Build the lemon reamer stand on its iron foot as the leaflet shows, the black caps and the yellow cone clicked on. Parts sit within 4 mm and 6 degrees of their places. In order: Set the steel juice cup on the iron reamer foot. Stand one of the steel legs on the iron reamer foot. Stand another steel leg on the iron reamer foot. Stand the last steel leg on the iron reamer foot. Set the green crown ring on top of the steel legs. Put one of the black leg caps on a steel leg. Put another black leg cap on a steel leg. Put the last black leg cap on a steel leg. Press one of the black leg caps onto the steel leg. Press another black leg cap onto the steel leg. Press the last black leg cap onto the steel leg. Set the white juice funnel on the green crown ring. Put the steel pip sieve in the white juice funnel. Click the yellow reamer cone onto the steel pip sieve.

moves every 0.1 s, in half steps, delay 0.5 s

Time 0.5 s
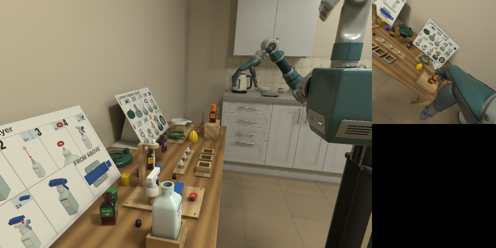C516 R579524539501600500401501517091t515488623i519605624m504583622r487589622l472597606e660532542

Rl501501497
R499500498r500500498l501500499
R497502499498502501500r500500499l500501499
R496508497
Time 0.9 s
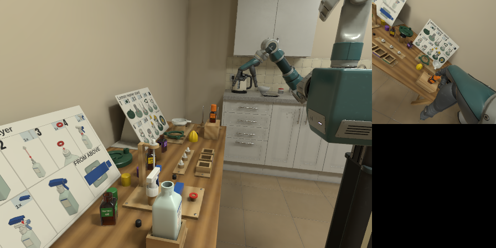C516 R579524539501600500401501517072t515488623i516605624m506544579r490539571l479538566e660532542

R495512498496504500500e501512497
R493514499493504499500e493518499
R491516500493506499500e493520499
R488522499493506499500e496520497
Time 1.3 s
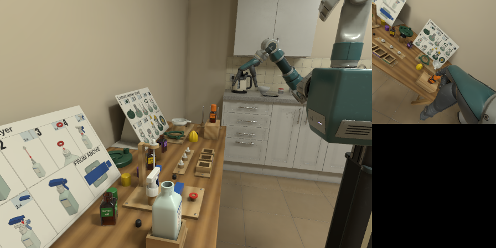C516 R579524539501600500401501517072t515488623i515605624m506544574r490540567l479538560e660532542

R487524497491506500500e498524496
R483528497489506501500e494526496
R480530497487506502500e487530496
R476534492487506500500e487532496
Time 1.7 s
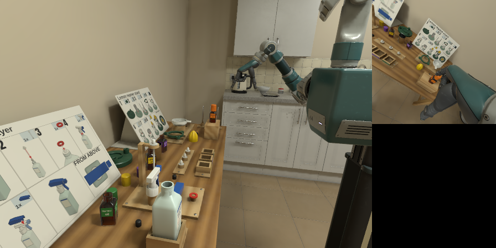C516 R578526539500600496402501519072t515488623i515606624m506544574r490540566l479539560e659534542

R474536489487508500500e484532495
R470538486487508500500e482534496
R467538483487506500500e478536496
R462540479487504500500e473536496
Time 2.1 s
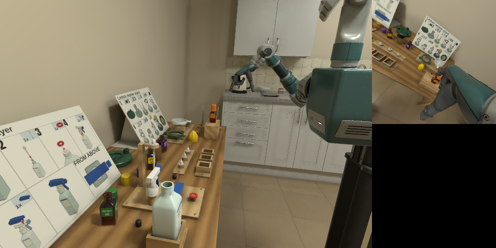C516 R575531539500599490403503523072t515488623i515606624m506544574r490540566l479539560e658538542

R458540474484504499500e466538495
R454540467484504499500e463538494
R451538462486502498500e459538494
R448538455487502500500e456534493
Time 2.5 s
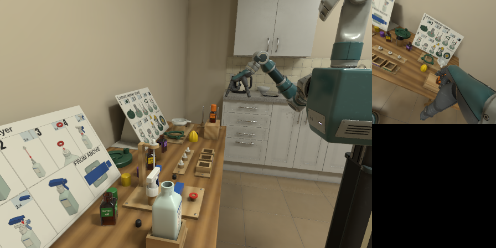C516 R569539537499598480404505528072t515488623i515606624m506544574r490540566l479539560e654544541

R443536450487500500500e452534493
R442532444488498499500e447530493
R440528439490496498500e443528493
R439526433491496500500e440524492
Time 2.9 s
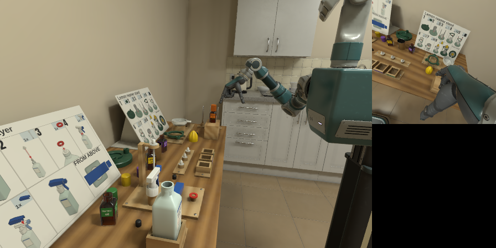C516 R561547532500595469405509530072t515488623i515606624m506544574r490540566l479539560e647551540

R440522427493496499500e437520492
R442518422495494498500e435516491
R443514419496494500500e435508491
R447512417498492501500e435504491
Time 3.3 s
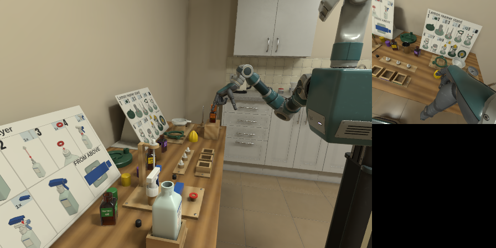C516 R549554522501592461405513528072t515488623i515606624m506544574r490540566l479539560e637557540

R450508415500492500500e433498492
R455506415503492501500e433490492
R457504416505492502500e436484492
R463504418507490501500e436476492
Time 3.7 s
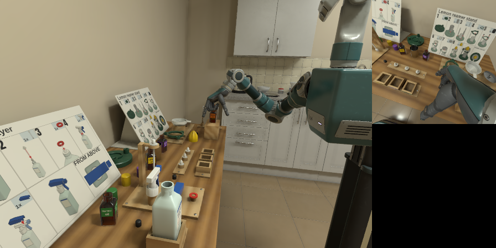C516 R536559507504590456404516524072t515488623i515606624m506544574r490540566l479539560e624560538

R467502422510490502500e438474493
R472502427510492502500e443470493
R474502432513494503500e447468493
R479502437513494504500e449464492
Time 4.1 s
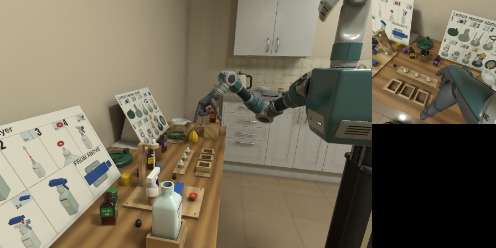C516 R526561490507590457403516518072t515488623i515606624m506544574r490540566l479539560e609559536

R483504444513494504500e454462494
R486504451515494503500e456458493
R485504458516494505500e461458493
R487504462516496505500e466460495
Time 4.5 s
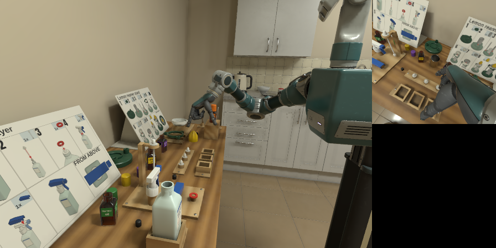C516 R518562475509593463402515513072t515488623i515606624m506544574r490540566l479539560e596554535

R491506469514496506500e470460493
R492504475513498504500e471458492
R493506481513498504500e477462494
R492504484513498504500e478464493
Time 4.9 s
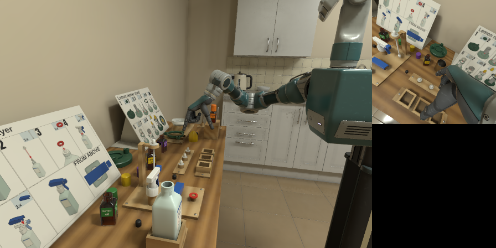C516 R514563464508596473401511510072t515488623i515606624m506544574r490540566l479539560e585546533

R494504488513498504500e481466494
R495502491512498505500e487470496
R497504495511500503500e490476498
R497502495509500504500e492478497
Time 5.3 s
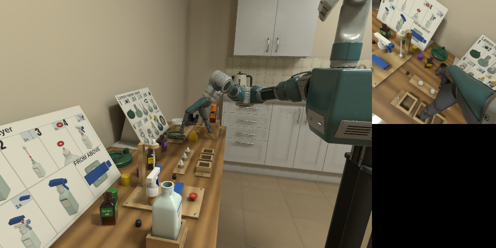C516 R511564458505599484401507508072t515488623i515606624m506544574r490540566l479539560e578538531

R498502496508500503500
R498500496505500502500e495484498
Re498488501
R499498498503500501500
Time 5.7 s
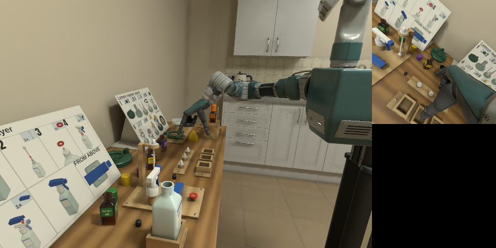C516 R510565456503600494400503507072t515488623i515606624m506544574r490540566l479539560e574531530

hold
hold
hold
hold
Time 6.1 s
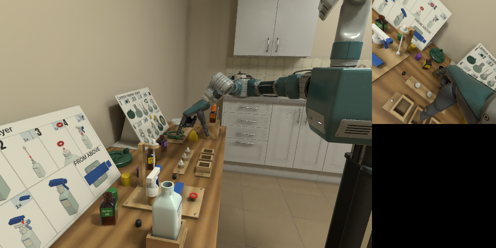C516 R509566456501600499400501507072t515488623i515606624m506544574r490540566l479539560e572527529

R504500495
hold
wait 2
B501500499
B506503496
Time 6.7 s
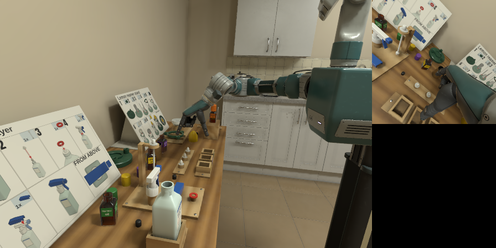C516 R508566456500600500400500507072t515488623i515606624m506544574r490540566l479539560e572526529

R501498497 B515506490
B527511484
B537514478
B544518473
B549519469
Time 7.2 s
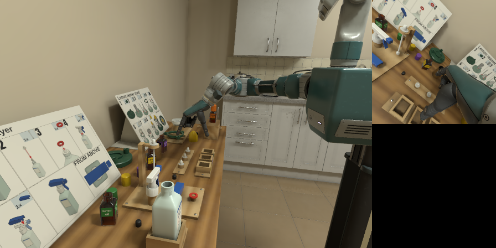C516 R509566456500600500400500507072t515488623i515606624m506544574r490540566l479539560e572526529

B552520468
B552520468
B549519470
B544517472
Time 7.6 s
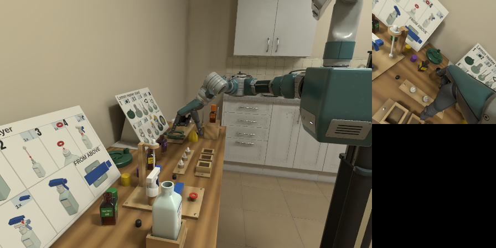C516 R501566459500600500401500511072t515488623i515606624m506544574r490540566l479539560e566526529

B537514477
B528511482
B517507489
hold
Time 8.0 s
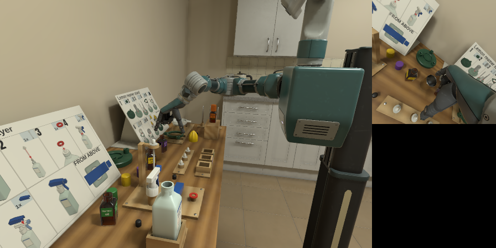C516 R482566467500600500402500520072t515488623i515606624m506544574r490540566l479539560e554526530

hold
hold
hold
hold
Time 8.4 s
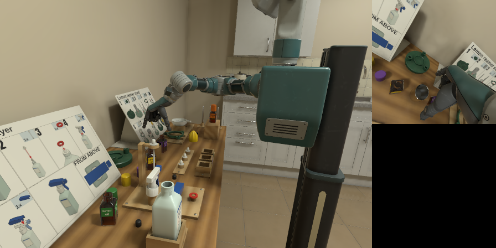C516 R469566474500600500404500527072t515488623i515606624m506544574r490540566l479539560e546526533

hold
hold
hold
R500486497t500503501i500497501
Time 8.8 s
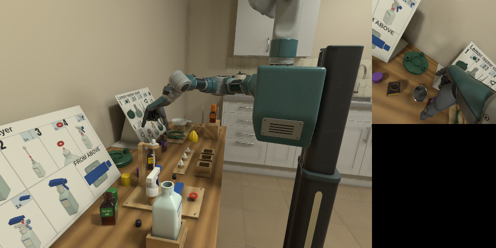C516 R469565475500600500404500528072t515488623i515606624m506544574r490540566l479539560e545526533

R500482497t500509502i500492502
R502510496t500511501i500489501
R502550496t500512500
R503564497500498500500t500503500i500496500
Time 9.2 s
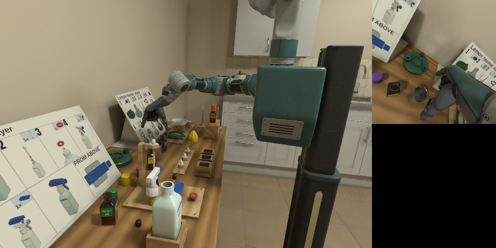C516 R468566474500600500404500527072t515488623i515606624m506544574r490540566l479539560e545526533

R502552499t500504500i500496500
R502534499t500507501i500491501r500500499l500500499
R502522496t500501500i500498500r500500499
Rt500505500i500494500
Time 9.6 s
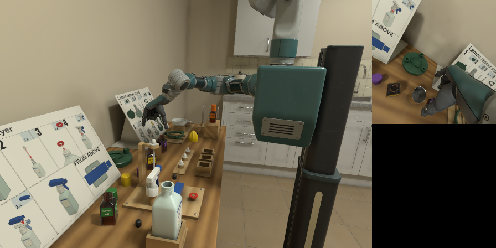C516 R468565474500600500404500528059t515496625i515597626m506544574r490540566l479539560e544526532

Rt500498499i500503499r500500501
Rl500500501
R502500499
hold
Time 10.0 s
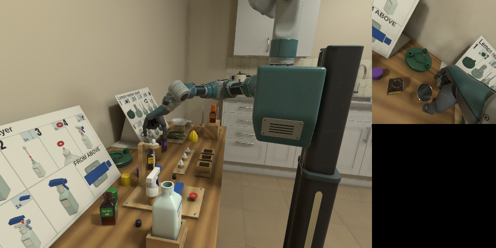C516 R468576474500600500404500527048t515503625i516590626m506544574r490540566l479539560e546532532

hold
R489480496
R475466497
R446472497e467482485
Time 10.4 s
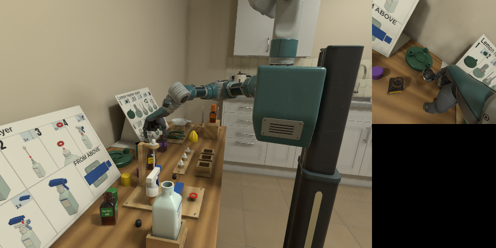C516 R468577474500600500404500527047t515504624i515589625m506544574r490540566l479539559e546532532

R429494498500498500500e457488475
R436516497
R460530499501498502500
R484530500
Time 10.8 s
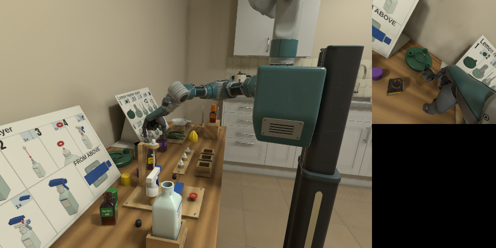C516 R467575474500600500404500527049t515503624i515590625m506544574r490540567l479539560e545532532

R496520498
R502512496
hold
hold
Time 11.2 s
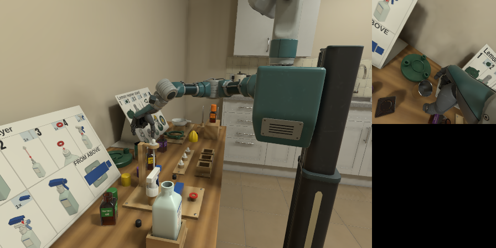C516 R454575474501600500403501526049t515503624i515590625m506544574r490540567l479539560e538530528

hold
R497520497
R495540497t500504500i500495500
R495544497t500506500i500493500
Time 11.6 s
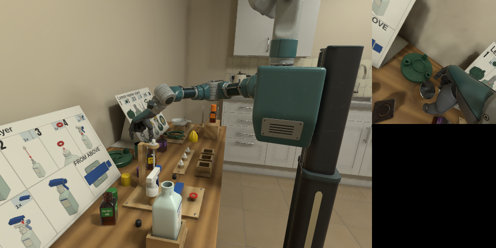C516 R453579474500600500403500525049t515503624i515590625m506544574r490540567l479539560e537532527

R497528497t500506500i500493500
R500512497t499505500i499493500
R503504497t499505500i499494500
Rt500505500i500495500
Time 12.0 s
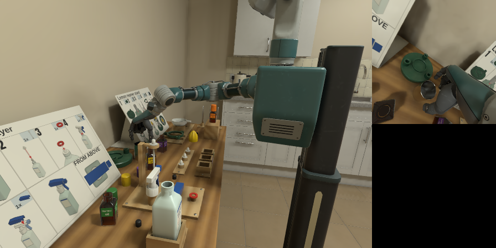C516 R453582474500600500403500525049t515503624i515590625m506544574r490540567l479539560e537533527

Ri500495500
Rt501501500i501497500r500500499
Rt501507500i501492500m500500498r500500498l500500498
Rt500513499i501487499m500500497r500500497l501500497
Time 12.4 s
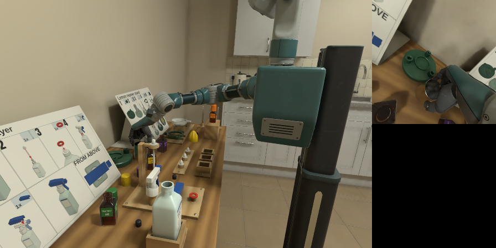C516 R452587474500600500403500525037t515510624i515581625m506544574r490540567l479539560e537536526

Rt500514498i501486498m500500497r500500497
Rt500516498i501485498m500500497r500500497l501501497
Rm500500497r500500497
R500496497m500500497r500500497l500500498
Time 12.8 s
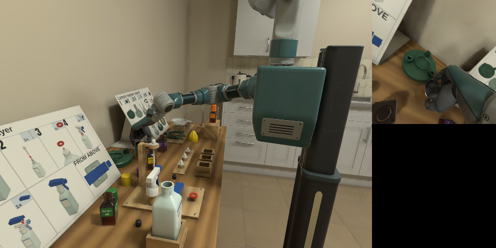C516 R452587474500600500403500525035t515511624i515579625m506544574r490540566l479539560e537537526

R500472497m500500497r500500497l500500498
R497442497500498500500
R491414495500496500500t501516498m500500497r500501497l500501498e490456503
R477404490500496500500e477450493
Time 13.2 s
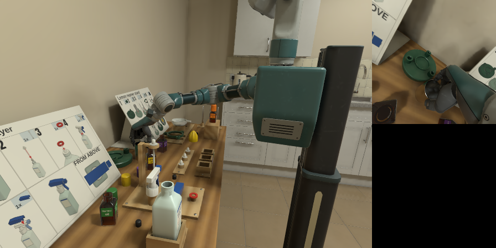C516 R452587474500600500403500525033t515513624i515578625m506544570r490540562l479539556e537537526

R449424482500496500500m500500497l500501498e460462476
R423460472500494500500i502484497m500501498r499501498e445480457
R405494468e434492440
R404514470501496502500
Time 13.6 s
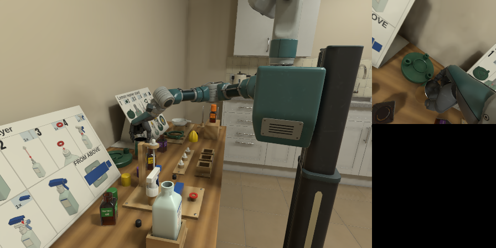C516 R452580474500600500403500525033t515513624i515578625m506544567r491540559l479540554e537534526

R423532475501496502500r500502499l500501499
R449544482501496502500
R477540490
R493530495
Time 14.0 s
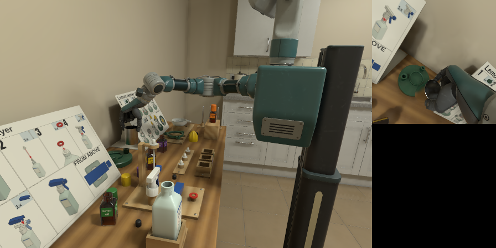C516 R440567470500600500402500521033t515513624i515577625m506544563r490541557l478541552e529527521

R502514499
hold
hold
R500500497
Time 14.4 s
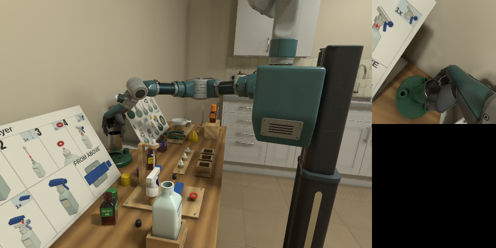C516 R425574466501600500402501519033t515513624i515577625m506545563r490543556l478542551e519528510

hold
hold
hold
R502500496
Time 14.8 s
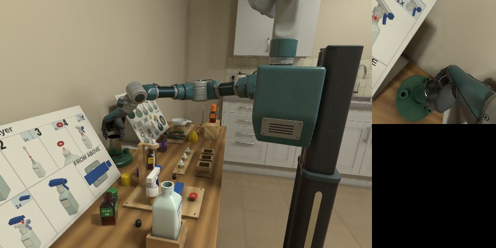C516 R425577466500600500402500519033t515513624i515577625m506545563r490543555l478542551e519531509

R501504494
R501508492
R501510492499500498500
R502510493
R502510496
R503510497
R502510499
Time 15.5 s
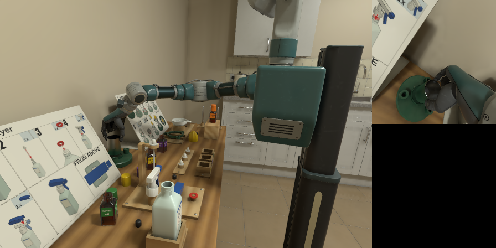C516 R425577465500600500402500519033t515513624i515577625m506545563r490543555l478542551e519531509

R502510499
R500510497
hold
hold
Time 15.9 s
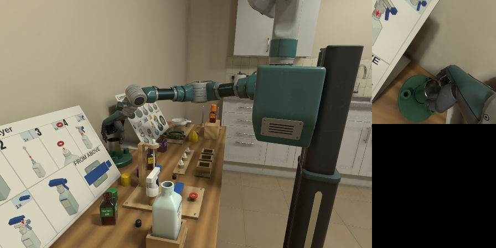C516 R425580464501600499402501519033t515513624i515577625m506545563r490543555l478542551e519532508

R502500496t502514499i501487498
R502498496t501506500i501494500
Rt500499500i500501500
R502498499
